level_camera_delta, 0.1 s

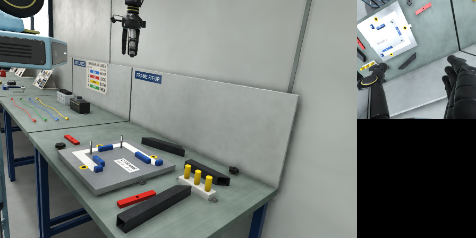R -242 -19 1216, -1 100 5, -26 -5 96, 149, tips 0 -88 177, 30 85 179, 0 85 179, -30 85 179. Camera 481, 2 24 97, 99 -10 0

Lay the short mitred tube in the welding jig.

R539538474500511500483t500510499i500490499m500490499r500490499
